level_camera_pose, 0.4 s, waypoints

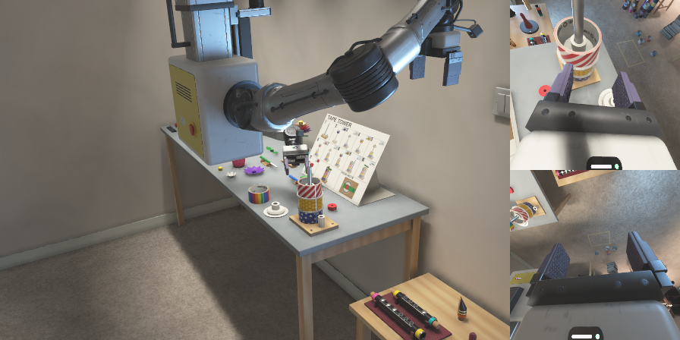R 404 227 1080, 0 100 0, 42 0 -91, 94. L 114 654 1611, 1 45 -89, -100 1 0, 65. Base. Camera 834, -3 37 93, 100 7 0
R601557520500600500542500409094 L529664653501545411400501500065 B500500500

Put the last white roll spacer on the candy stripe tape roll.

L513681666474545415404500530044
